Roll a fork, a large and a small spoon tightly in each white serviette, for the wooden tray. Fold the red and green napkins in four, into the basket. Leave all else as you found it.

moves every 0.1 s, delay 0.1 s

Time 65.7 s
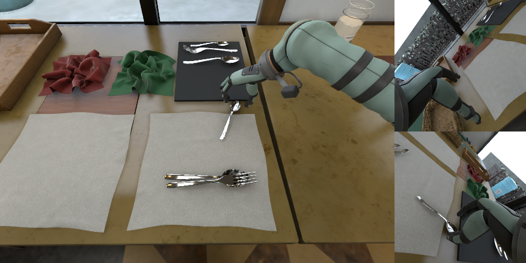C556 R532595341499600499407500536042t512512604i517566605m504566605e605561283 L396559271500600500501500400081t513510603i518411604m503411605e377543182 E500535

hold
R501499500
hold
hold
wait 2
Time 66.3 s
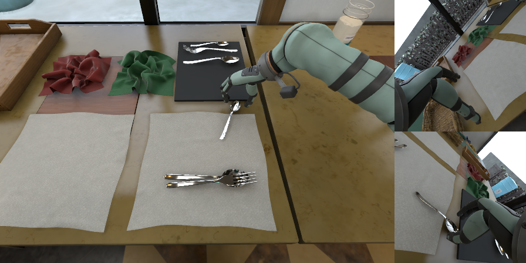C556 R532596342500600500407500536042t512512604i517566605m504566605e605562283 L396559271500600500501500400081t513510603i518411604m503411605e377543182 E500535

R500500500
R500502500
R499503499
R499502499
R499502499
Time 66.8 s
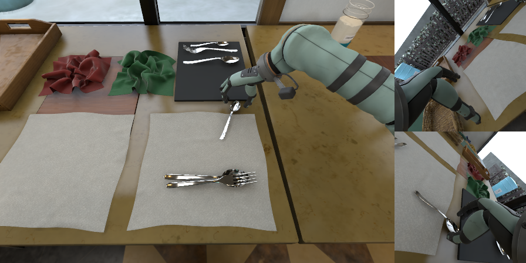C556 R532598342500600500407500536042t512512604i517566605m504566605e604563283 L396559271500600500501500400081t513510603i518411604m503411605e377543182 E500535

R499502499500501500500
R500502499
R501503499
R501503499
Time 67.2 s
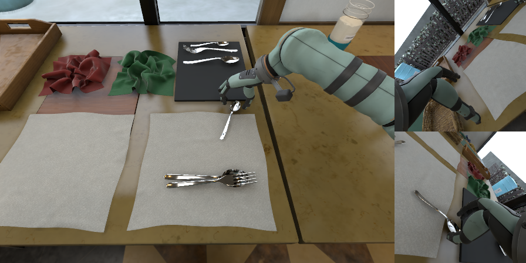C556 R531599342500600500407500537042t512512604i517566605m504566605e604563283 L396559271500600500501500400081t513510603i518411604m503411605e378543182 E500535

R501502499
R501502499
R500502499
R500502499
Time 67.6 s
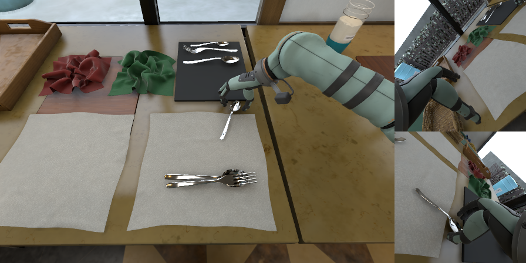C556 R531601342500600500407500537042t512512604i517566605m504566605e604564283 L396559271500600500501500400081t513510603i518411604m503411605e377543182 E500535

R501502499
hold
hold
Rt500504500i500497500m500497500
Rt500506500i500495500m500495500
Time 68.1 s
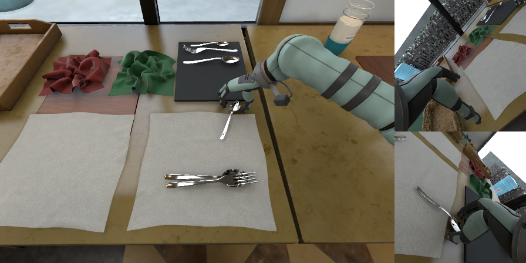C556 R531602342500600500407500537042t512512604i517566605m504567605e604565283 L396559271500600500501500400081t513510603i518411604m503411605e378543182 E500535

hold
Rt500505500i500495500m500495500
Rt500504500i500495500m500495500
Rt500504500i500495500m500495500
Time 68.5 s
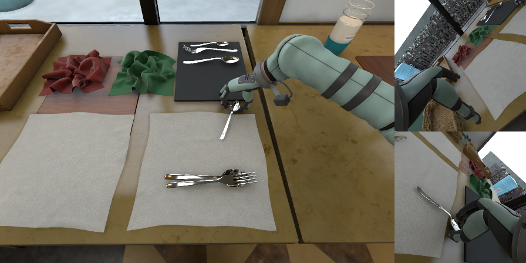C556 R531602342500600500407500537031t513517604i517561605m504561605e604565283 L396559271500600500501500400081t513510603i518411604m503411605e377543182 E500535

Rt500504500i500495500m500495500
Rt500505500i500495500m500495500
Rt500505500i500495500m500495500
Rt500506500i500495500m500495500
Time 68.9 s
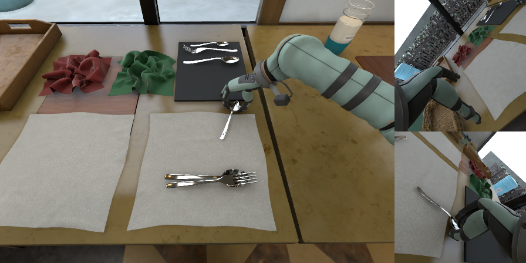C556 R531602342500600499407500537023t512519605i517555605m504555605e604565283 L396559271500600500501500400081t513510603i518411604m503411605e377543182 E500535

Rt500501500i500495500m500495500
Ri500495500m500495500
Ri500494500m500495500
Ri500494500m500495500
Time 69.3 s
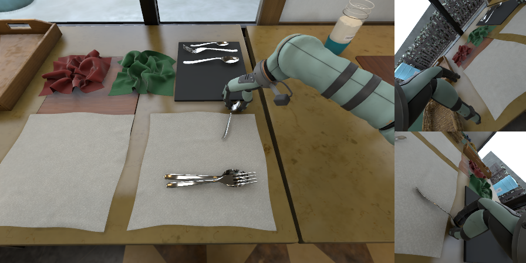C556 R531602342500600499407500537016t512520605i517549606m504549605e604565283 L396559271500600500501500400081t513510603i518411604m503411605e377543182 E500535

Ri500493500m500495500
Rt500504499i500496499m500499499
R501500499t501508499i500496498m500499499
Rt501510498i500496498
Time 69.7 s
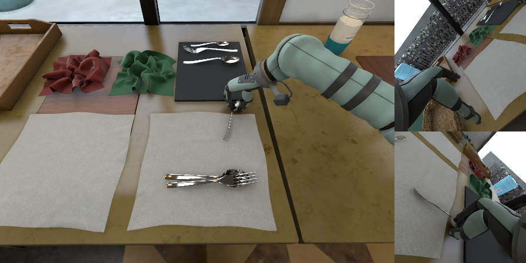C556 R531602342500600500407500537011t513521605i517544606m504545605e604565283 L396559271500600500501500400081t513510603i518411604m503411605e378543182 E500535

Rt501511498i500496498m500498499
hold
Ri500496499
Rm500498500
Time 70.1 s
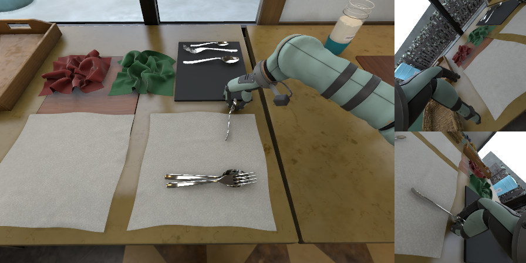C556 R531602342500600500407500537002t513528604i518542604m504544604e604565283 L396559271500600500501500400081t513510603i518411604m503411605e377543182 E500535

hold
Rt500506499i499495499m500497500
R501496499
R501493499m500498499
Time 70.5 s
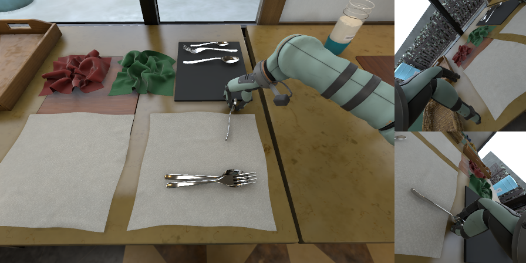C556 R531602342500600500407500537002t513527604i518541605m504543605e604565283 L396559271500600500501500400081t513510603i518411604m503411605e378543182 E500535

R500491499
R500490499
R501490499
R501491499
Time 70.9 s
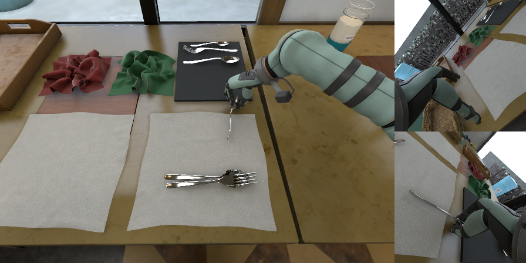C556 R531599342500600500407500537002t513527605i517540605m503542605e604563283 L396559271500600500501500400081t513510603i518411604m503411605e378543182 E500535

R501491499
R500491499
R500494499
Rt501508498i500498499m500499500
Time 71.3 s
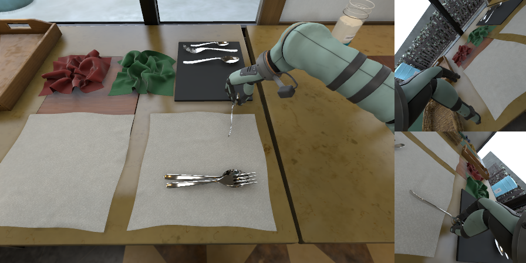C556 R531596342500600500407500537002t513527605i517540605m503542605e604561284 L396559271500600500501500400081t513510603i518411604m503411605e377543182 E500535

hold
hold
R500494495500502500500
R499490491500505500500
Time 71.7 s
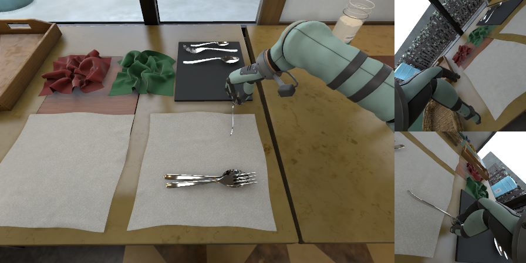C556 R531596342500600499407500537002t513526605i517539604m503542605e605561284 L396559271500600500501500400081t513510603i518411604m503411605e377543182 E500535

R499488490500507500500
R499489489500508500500
R498493484500511499500
R497497479500515499500
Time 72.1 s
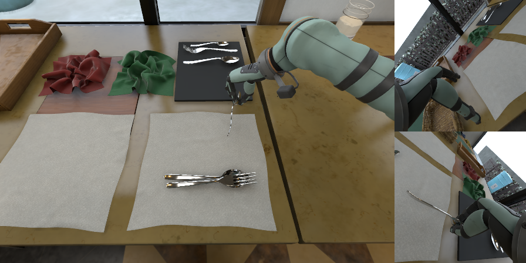C556 R530591337500600500412500547002t513526605i517539604m503543605e608558282 L396559271500600500501500400081t513510603i518411604m503411605e377543182 E500535

R496498476500518499500
R496498475500518499500
R496498476500518499500
R496498476499518499500
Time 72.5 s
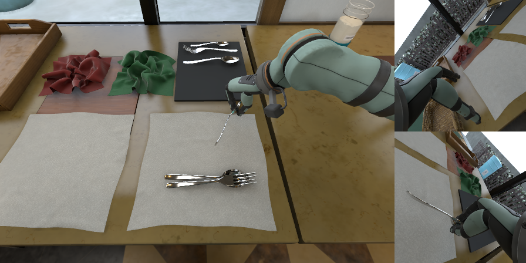C556 R529591327502600500427501569002t513526605i517539604m503543605e612554280 L396559271500600500501500400081t513510603i518411604m503411605e377543182 E500535

R495498476499518499500
R495498476500518499500
R496498475500519499500
R496498476499519499500
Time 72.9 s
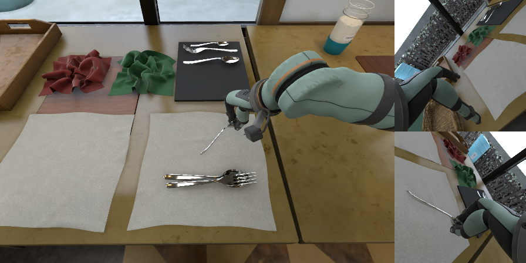C556 R527591317504600500449502586002t513526605i517539604m503543605e610551282 L396559271500600500501500400081t513510603i518411604m503411605e377543182 E500535

R496499476499518499500
R496499476500518498500
R495498476500518498500
R495497476499519499500
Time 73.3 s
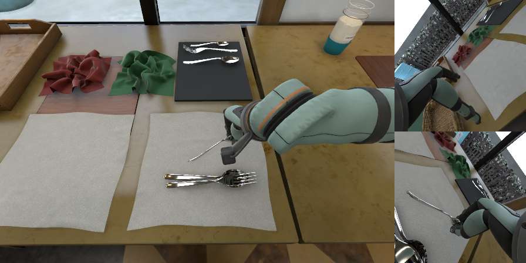C556 R525591307506600499475503597002t513526605i517539604m503543605e602546287 L396559271500600500501500400081t513510603i518411604m503411605e377543182 E500535

R496498476499519499500
R497499477500517499500
R498500481500511499500
R499501484
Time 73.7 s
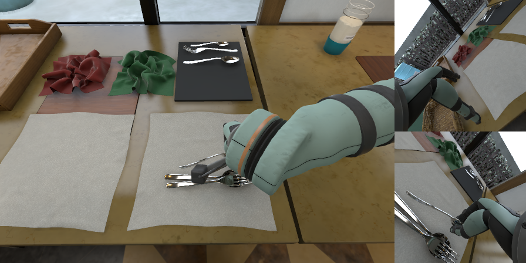C556 R523591297507600497500503600002t513526605i517539604m503543605e592536292 L396559271500600500501500400081t513510603i518411604m503411605e378543182 E500535

R500503485
R500503487t501509497i500501500e494504502
R500503492
R500503496
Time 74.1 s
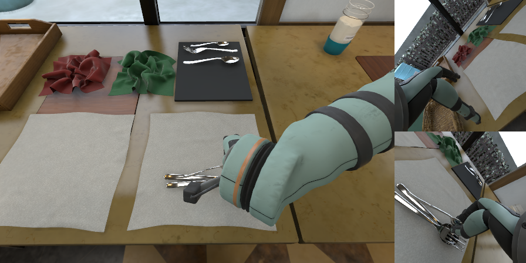C556 R523593291507600497502503600002t513526605i517539604m503543605e589536293 L396559271500600500501500400081t513510603i518411604m503411605e378543182 E500535

R501503498
R501503499
R501503499
R500502499
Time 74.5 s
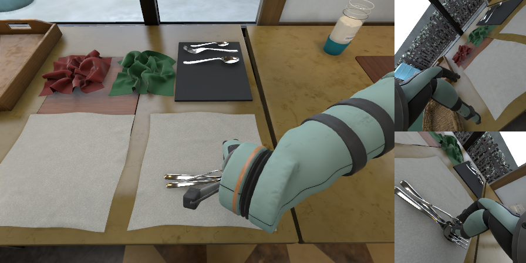C556 R523595291507600496502503600002t513526604i517539604m503543605e589538293 L396559271500600500501500400081t513510603i518411604m503411605e378543182 E500535

R500501499
hold
hold
hold
